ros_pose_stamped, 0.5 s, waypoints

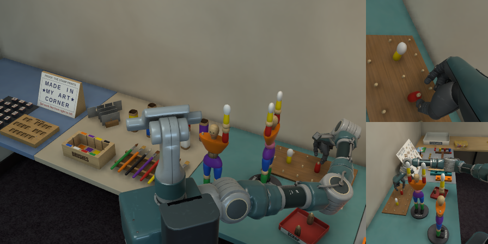R 399 -712 80, 0 3 -100, 99 -13 0, 20, tips 15 22 124, 15 72 126, 7 43 74, -10 41 66, -21 39 60. Base. Camera -730 218 1187, 78 -26 -57, -32 -95 -1
pose: {position: {x: 0.3989, y: -0.7116, z: 0.0799}, orientation: {x: -0.752, y: -0.659, z: -0.011, w: 0.013}}
gripper: {position: 0.0203}
thumb: {thumb_x: 0.0150, thumb_y: 0.0224, thumb_z: 0.1238}
index: {index_x: 0.0154, index_y: 0.0718, index_z: 0.1256}
middle: {middle_x: 0.0066, middle_y: 0.0435, middle_z: 0.0740}
ring: {ring_x: -0.0098, ring_y: 0.0406, ring_z: 0.0655}
little: {little_x: -0.0209, little_y: 0.0389, little_z: 0.0595}
base: {forward: 0.0000, left: 0.0000, turn_left: 0.000}

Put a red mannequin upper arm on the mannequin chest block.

pose: {position: {x: 0.3980, y: -0.7100, z: 0.0787}, orientation: {x: -0.752, y: -0.659, z: -0.012, w: 0.012}}
gripper: {position: 0.0211}
thumb: {thumb_x: 0.0149, thumb_y: 0.0222, thumb_z: 0.1238}
index: {index_x: 0.0153, index_y: 0.0717, index_z: 0.1256}
middle: {middle_x: 0.0066, middle_y: 0.0435, middle_z: 0.0738}
ring: {ring_x: -0.0098, ring_y: 0.0406, ring_z: 0.0657}
little: {little_x: -0.0206, little_y: 0.0389, little_z: 0.0595}
base: {forward: -0.0001, left: -0.0001, turn_left: 0.000}
